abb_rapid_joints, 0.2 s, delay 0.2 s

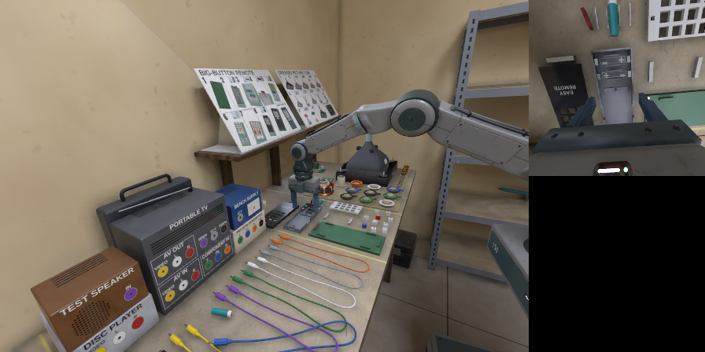R joints 3 58 -13 60 13 64 -96, 719 -107 46, -1 1 -100, -99 17 1, 78. Torso joints 432. Base. Camera 465 689 479, 44 -84 -33, -90 -43 -9
MoveAbsJ [3.3,58.0,-12.9,59.7,12.7,63.9,-96.2], vmax, fine, tool0;
g_MoveTo 78.0;
Set_torso [432.4];
Set_base [0.0,0.0,0.0];

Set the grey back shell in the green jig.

MoveAbsJ [2.8,59.3,-12.8,59.7,12.5,62.5,-95.6], vmax, fine, tool0;
